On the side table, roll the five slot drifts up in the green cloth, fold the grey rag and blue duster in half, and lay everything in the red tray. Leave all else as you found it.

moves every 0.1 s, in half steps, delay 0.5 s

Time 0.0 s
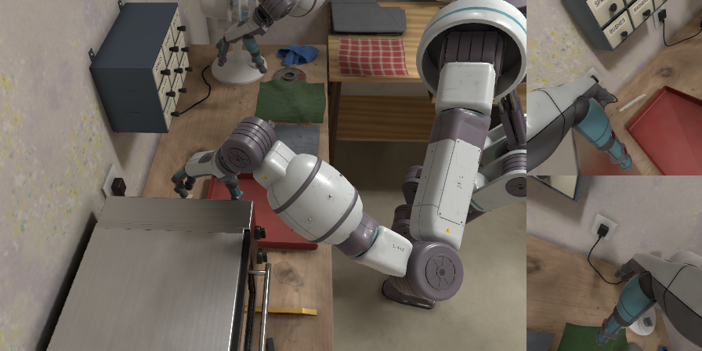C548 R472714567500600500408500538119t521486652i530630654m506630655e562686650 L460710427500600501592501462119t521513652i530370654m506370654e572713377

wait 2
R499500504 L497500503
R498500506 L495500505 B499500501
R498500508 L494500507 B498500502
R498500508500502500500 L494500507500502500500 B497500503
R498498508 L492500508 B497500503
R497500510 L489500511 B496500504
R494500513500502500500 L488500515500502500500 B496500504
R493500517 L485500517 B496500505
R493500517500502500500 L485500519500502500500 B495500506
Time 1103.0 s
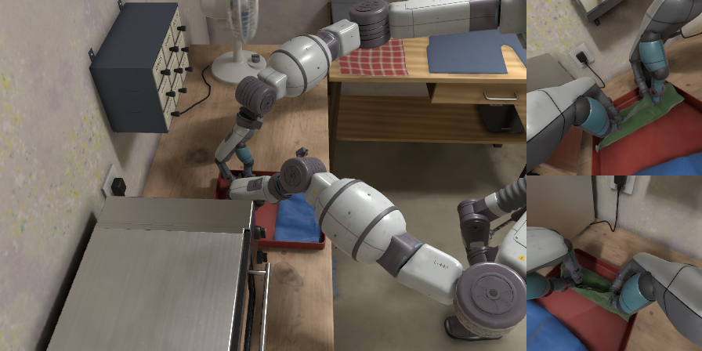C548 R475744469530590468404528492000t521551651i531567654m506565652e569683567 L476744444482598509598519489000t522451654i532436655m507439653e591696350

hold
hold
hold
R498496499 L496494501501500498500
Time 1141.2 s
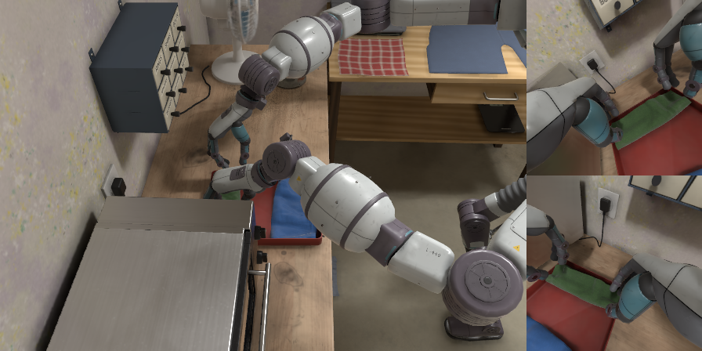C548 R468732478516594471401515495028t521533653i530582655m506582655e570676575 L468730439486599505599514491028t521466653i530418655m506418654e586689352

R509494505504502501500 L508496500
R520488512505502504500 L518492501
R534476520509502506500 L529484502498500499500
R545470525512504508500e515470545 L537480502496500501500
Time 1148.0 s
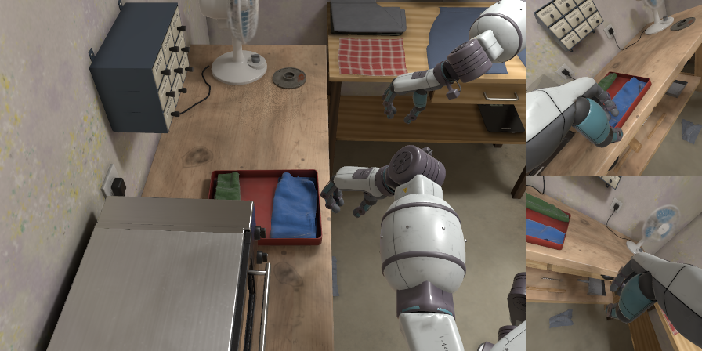C548 R588725513493600504414491550028t521533653i530582655m506582655e706664571 L541725431493600504586509450028t521466653i530418655m506418654e560684298

R490582506496490501500e505526497 L547564548495490503500
R490588506496490501500e505530497 L548570552495488503500
R490588506495490503500e504534495 L546572552497490503500
R491588504495488503500e504534495 L541578546499490502500
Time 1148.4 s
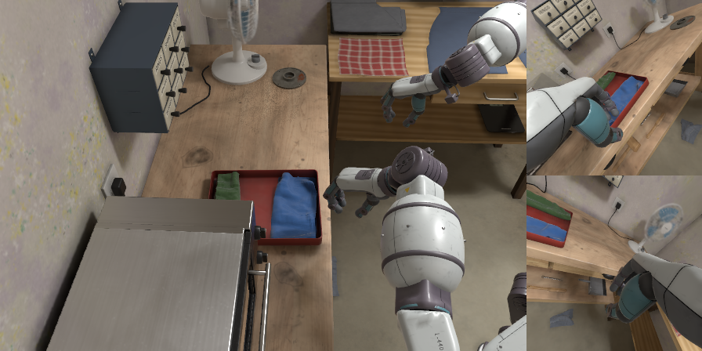C548 R588732513492600503413492548028t521533653i530582655m506582655e707668571 L545730435492600503587509452028t521466653i530418655m506418654e558690305

R493588504497488503500e502534494 L535582539502490501500
R492586506497490503500e498534493 L527588532504492499500e518552534
R492588506496490501500e496534493 L519592528509494498500e522548518
R490588506496488501500e492534492 L514594525511494499500e526546509
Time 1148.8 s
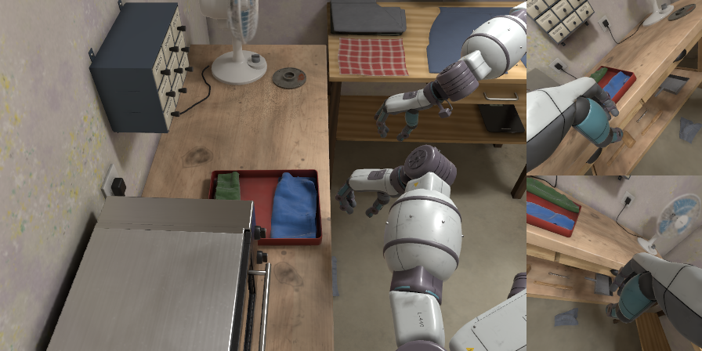C548 R585749514492600500409493542028t521533653i530582655m506582655e707674570 L554743445491600500591508459028t521466653i530418655m506418654e556704322

R491588504495488503500e490536491 L513596522511492497500e529548506
R490586506495490503500e489536489 L511596522511492497500e531548506
R490588506495490503500e487538488 L511594522511492499500e531546506
R490588506497490503500e485538488 L511596522511494499500e533546509
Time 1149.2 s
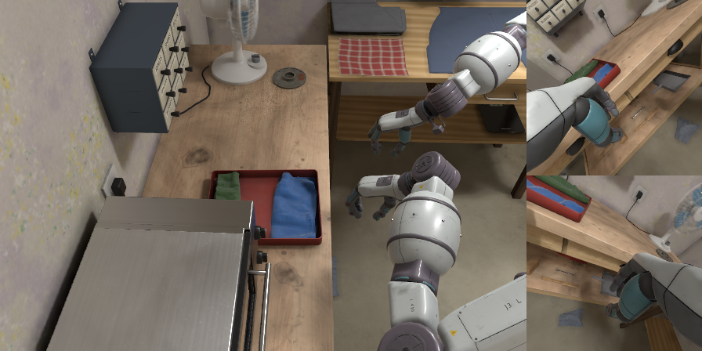C548 R583767516491600497406493535028t521533653i530582655m506582655e706681568 L561761453491600502593509465028t521466653i530418655m506418654e559716330

R492588506498490501500 L511596520511494499500e532544511
R490586506496490501500 L511596520511492499500e534544513
R490586506496490501500 L509594521511492499500e535542516
R490588506497488503500 L511596522511492497500e535542516
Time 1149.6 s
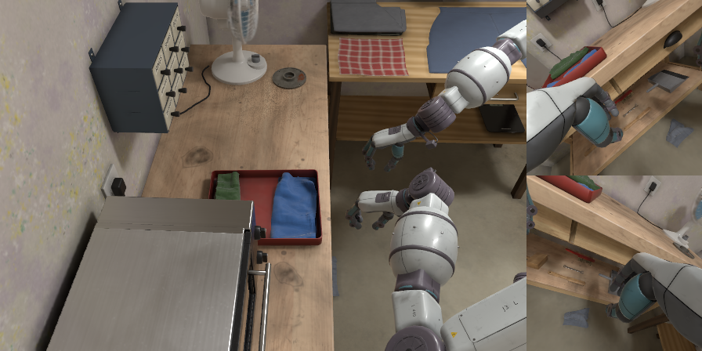C548 R581786516491599493404493527028t521533653i530582655m506582655e703688566 L564781458493599508595509471028t521466653i530418655m506418654e566726332

R492588506497488503500 L511596522511492497500e536542518
R490586506496490501500 L511596522511492499500e538542521
R490582506496490501500 L509592521511494499500e537540523
R493576504498492501500 L510582517511494499500e534536522
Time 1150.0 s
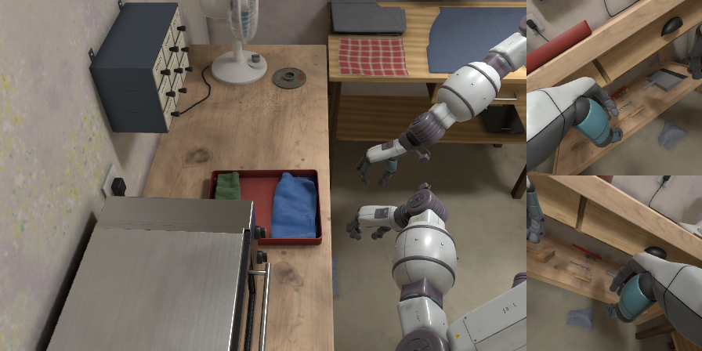C548 R579804518491599489402493520028t521533653i530582655m506582655e698696563 L566801463494599515597510477028t521466653i530418655m506418654e573735335

R495564503498494501500 L506568514509494498500e528528518
R495544503498494501500 L503550511506496500500e521520516
R495530503 L504536509
R498518501 L503520503502498501500
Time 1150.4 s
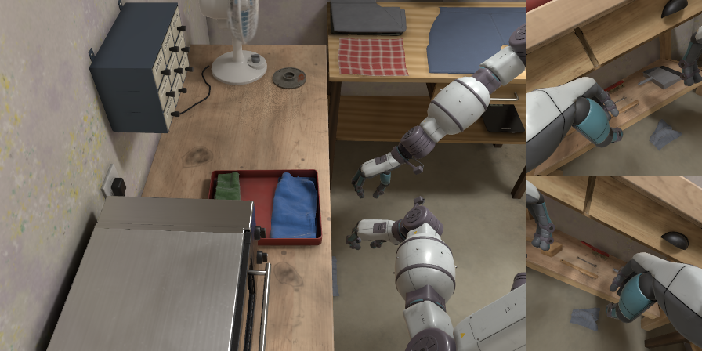C548 R576823519491599486401492512028t521533653i530582655m506582655e692705559 L569822468495598521598509482028t521466653i530418655m506418654e580744340

hold
L498498499
hold
hold
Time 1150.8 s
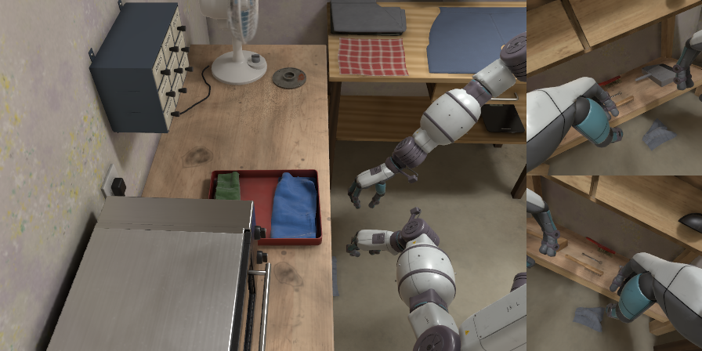C548 R575835519491598483401492507028t521533653i530582655m506582655e688711555 L571835471495596526599509486028t521466653i530418655m506418654e585748344

hold
R500504500 L502504501e509510496
R502514499e509522496 L504514499e539536486
R505526497e516538496 L506526500501500498500e562564479
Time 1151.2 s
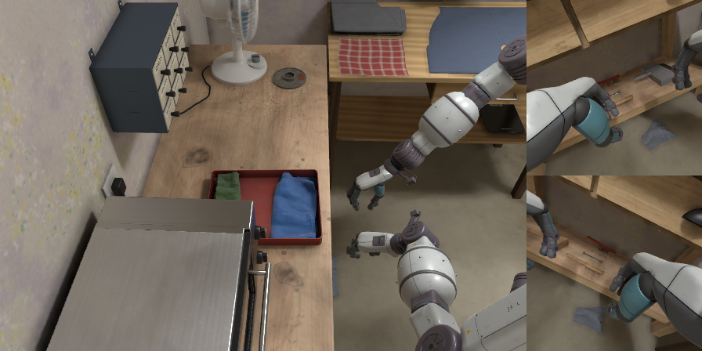C548 R575836519491598483401492507028t521533653i530582655m506582655e688711555 L571836472495596527599509487028t521466653i530418655m506418654e586749344

R505536497e517550498 L507536498e570578480
R502544499e515560498 L502544499e571584484
R501552498e514566494 L501552498e573584489
R498552499e512564493 L501552502e569578496
R498544499e512558495 L501546502e556568499
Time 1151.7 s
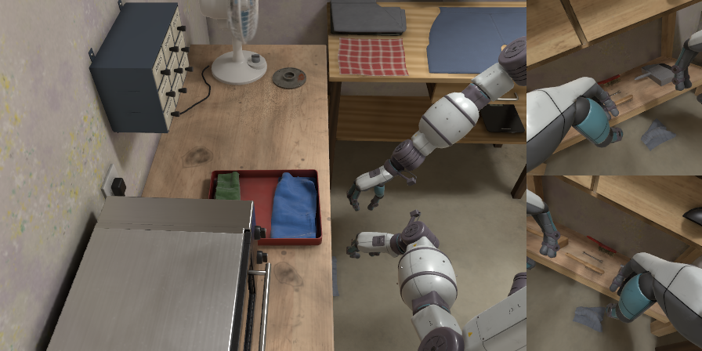C548 R575839519491598483401492507028t521533653i530582655m506582655e690716554 L571839471495596526599508487028t521466653i530418655m506418654e592756342

R500540500e511552499 L499542502e546560500
R500540500500500500500e509552498 L498540499e542558499
R498542499e509554496 L500542500e543558501
R500540500e509552498 L499538502e539556502
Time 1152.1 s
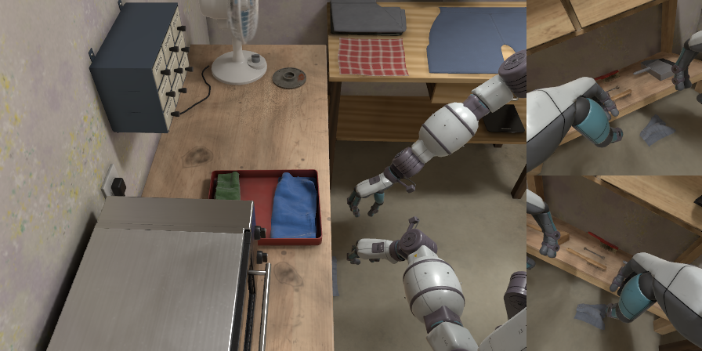C548 R576849519491598483401492507028t521533653i530582655m506582655e692728553 L572849471496596526599507487028t521466653i530418655m506418654e607773339

R499540502e509550498 L501540502500502500500e538554504
R499540502e509550498 L499540502e536552504
R498542501e507552498 L500540500e538552506
R500542500e509552496 L500542500e540552507
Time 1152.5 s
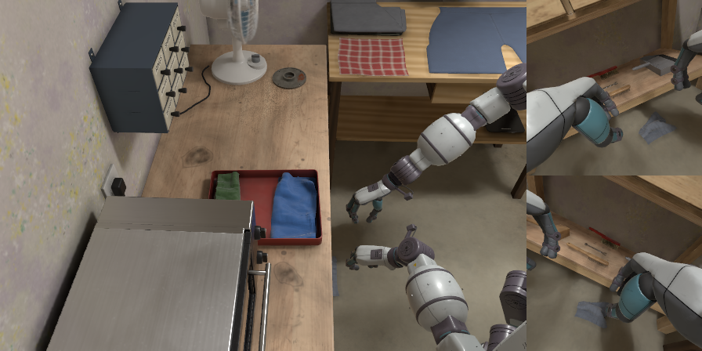C548 R576858519491598483401492507028t521533653i530582655m506582655e694740553 L572858471496596527599508487028t521466653i530418655m506418654e616785339

R500542500e509552496 L501542502e541552509
R500540500e509552496 L499540502e539552509
R498540501e509554498 L498540499e541552509
R498542501e509556496 L499542502e546552513
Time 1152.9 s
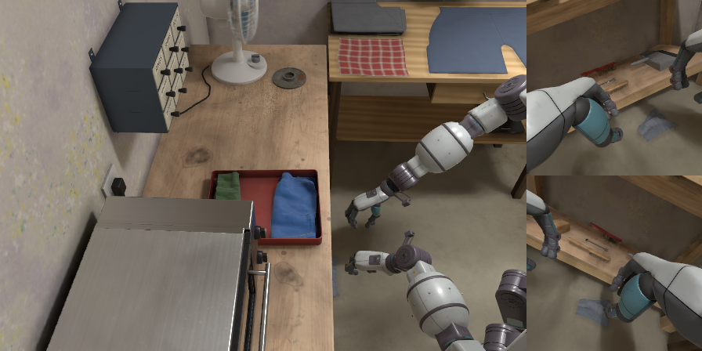C548 R576867519491598483401492507028t521533653i530582655m506582655e696750552 L572867471497596526599507486028t521466653i530418655m506418654e624796340

R499542502e512556495 L501542502e550552516
R500540500e514558495 L499540504501500502500e553552519
R498536499e516556496 L498534501e555552519
R498526501e517552498 L500526500e556548522
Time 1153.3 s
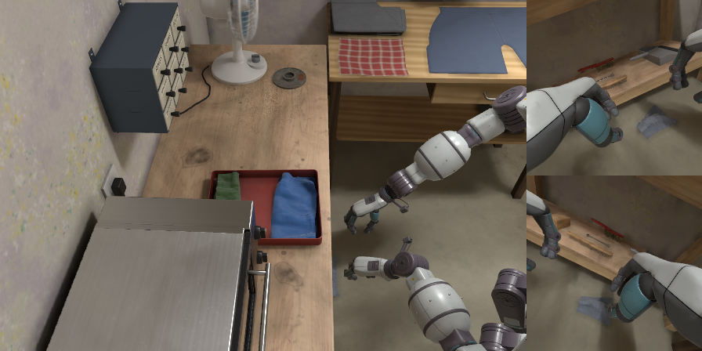C548 R575875519491598483401492507028t521533653i530582655m506582655e697761552 L571875471497596526599507486028t521466653i530418655m506418654e632807342

R497512503e516538496 L497512503e555532525
R498502501501500502500 Le546512523
hold
R501504498500500500500
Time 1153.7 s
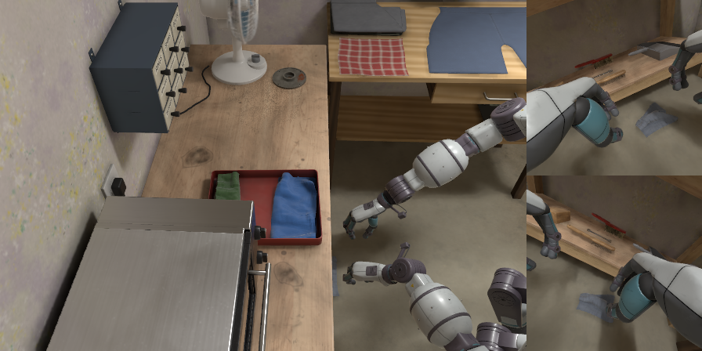C548 R575884519491598483401492507028t521533653i530582655m506582655e700773551 L571884472496596527599508486028t521466653i530418655m506418654e643818345

hold
hold
hold
R502510499e507518496 L502510499e476508487
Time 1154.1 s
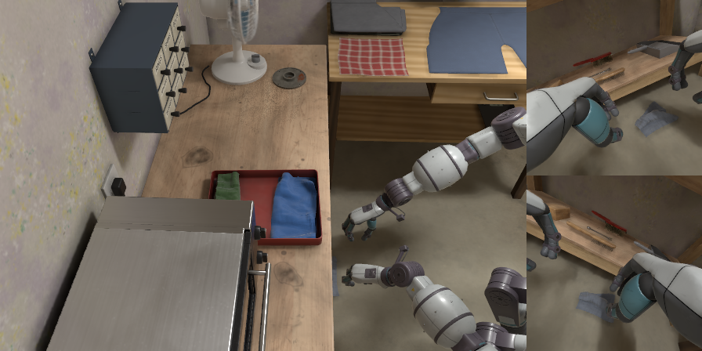C548 R575886519490598484401491507028t521533653i530582655m506582655e702778550 L571886472496596527599508486028t521466653i530418655m506418654e651822349

R502524499e513536491 L502524499e457518476
R505538497e513552489 L501536496e447528473
R500544500500500500500e511558491 L501542498e457536482
R502554499e509566490 L502554499e477542492
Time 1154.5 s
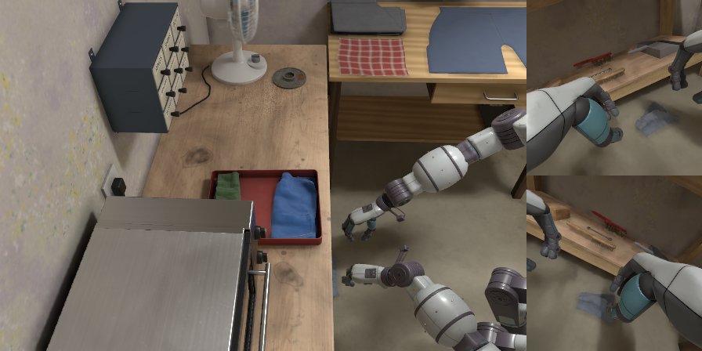C548 R575886519490598483401491507028t521533653i530582655m506582655e702778550 L571886472496596527599508487028t521466653i530418655m506418654e651822349

R500556500e509566490 L502556501e494546500
R500552500500500500500e508562492 L502552501e499546502
R500546500e508558494 L500546500e499546502
R500540500e509554498 L500540500e500546500
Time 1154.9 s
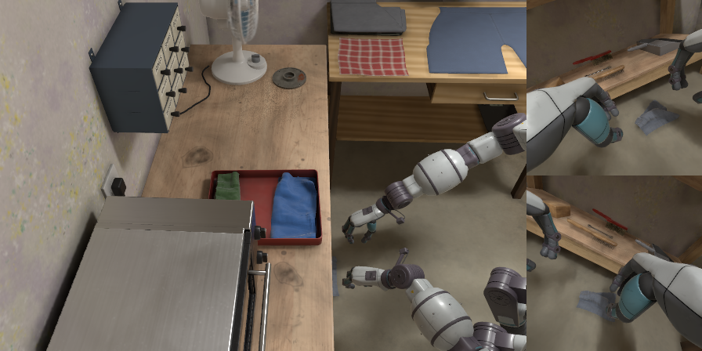C548 R575892519491598483401492507028t521533653i530582655m506582655e704787548 L571892471495596527599509487028t521466653i530418655m506418654e642828345

R500540500e509556498 L500540500e500546500
R500542500e507556498 L500542500e500546500
R500542500e507554498 L500540500e498546501
R498540501e507554498 L500540500e498546501
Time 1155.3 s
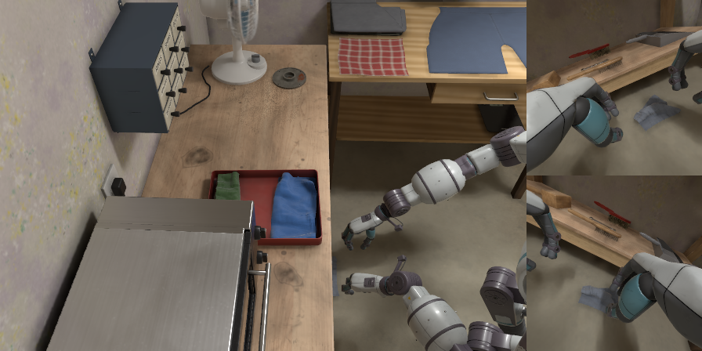C548 R575903519491598483401492507028t521533653i530582655m506582655e706800547 L572903471496596527599508487028t521466653i530418655m506418654e642837345

R498542499e507556498 L498542501e498546501
R500542500e507556498 L498542501e498546501
R500540500e507554498 L499540502e498546501
R498540499e507554498 L500540500e500544500
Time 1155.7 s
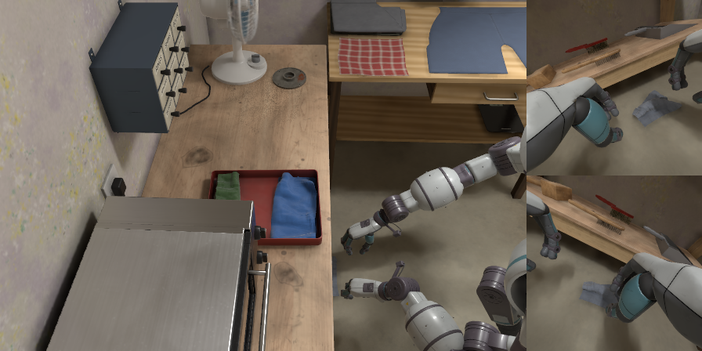C548 R576912519491598483401492507028t521533653i530582655m506582655e707812546 L572912471496596527599508486028t521466653i530418655m506418654e641847344

R498540501e505554495 L500540500e500544500
R498540501e506552493 L498540499e498542501
R498536501e506550493 L498538501e498540501
R498536499e506548493 L498536501e498538501
